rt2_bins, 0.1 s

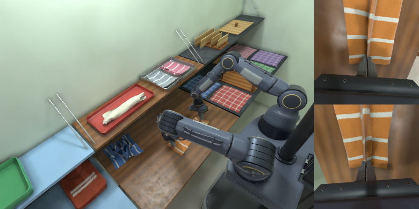R 486 -128 22, -27 0 -96, 96 0 -27, 2. L 494 184 23, -28 0 -96, -96 -1 28, 2. Base. Camera 50 659 1013, 55 -48 -69, -72 -69 -10

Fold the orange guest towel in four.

0 123 127 133 129 125 128 254 126 128 133 127 126 128 255 128 128 128
